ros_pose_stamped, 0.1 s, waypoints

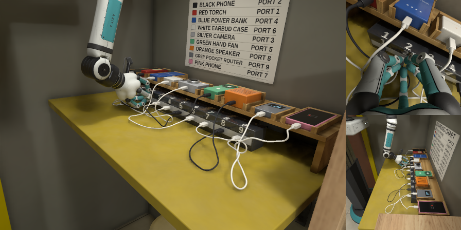R 546 85 44, 83 19 -52, -13 -85 -51, 16, tips 0 -16 144, 14 -4 143, 9 12 143, -9 13 143, -14 -5 143. Base. Camera 38 -675 300, 62 71 -34, 77 -64 5
pose: {position: {x: 0.5460, y: 0.0855, z: 0.0443}, orientation: {x: -0.852, y: 0.186, z: -0.444, w: 0.205}}
gripper: {position: 0.0158}
thumb: {thumb_x: 0.0000, thumb_y: -0.0163, thumb_z: 0.1442}
index: {index_x: 0.0144, index_y: -0.0044, index_z: 0.1431}
middle: {middle_x: 0.0090, middle_y: 0.0123, middle_z: 0.1429}
ring: {ring_x: -0.0088, ring_y: 0.0134, ring_z: 0.1432}
little: {little_x: -0.0137, little_y: -0.0053, little_z: 0.1433}
base: {forward: 0.0000, left: 0.0000, turn_left: 0.000}

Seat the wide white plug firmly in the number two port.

pose: {position: {x: 0.5450, y: 0.0853, z: 0.0423}, orientation: {x: -0.852, y: 0.186, z: -0.444, w: 0.206}}
gripper: {position: 0.0148}
thumb: {thumb_x: 0.0000, thumb_y: -0.0159, thumb_z: 0.1435}
index: {index_x: 0.0139, index_y: -0.0042, index_z: 0.1422}
middle: {middle_x: 0.0087, middle_y: 0.0115, middle_z: 0.1420}
ring: {ring_x: -0.0078, ring_y: 0.0114, ring_z: 0.1432}
little: {little_x: -0.0133, little_y: -0.0043, little_z: 0.1434}
base: {forward: -0.0003, left: -0.0003, turn_left: 0.000}
